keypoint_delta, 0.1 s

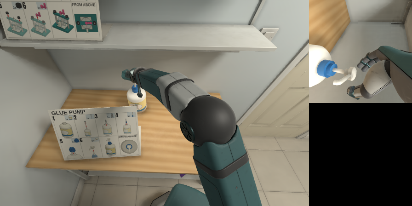R -116 501 607, 22 69 69, -94 -4 34, 52, tips 15 13 124, 21 80 125, 4 80 125. Base. Head 34 50. Camera 779, 0 77 64, 100 0 0

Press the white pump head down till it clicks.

R516489499506502492507506495t500500500i500500500m500500500 B500500500 E499499
